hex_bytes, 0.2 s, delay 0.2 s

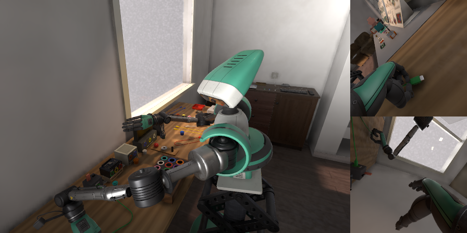R -250 469 896, -99 14 -7, 2 -35 -94, 96, tips 15 -12 123, 21 106 124, 4 106 125, -13 107 122, -28 104 102. L -319 736 425, -1 100 -3, -78 1 63, 0, tips 18 -37 106, 20 -53 107, 7 -44 71, -10 -40 63, -21 -39 57. Base. Camera 746, 0 41 91, 100 0 0

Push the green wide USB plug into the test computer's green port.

80080080080080080000080080080080080080080080080080080080080080080074E8AB6197C27EF9D6FFF8008008008008008008007FF7E88018007EC7F880D7FA800800800
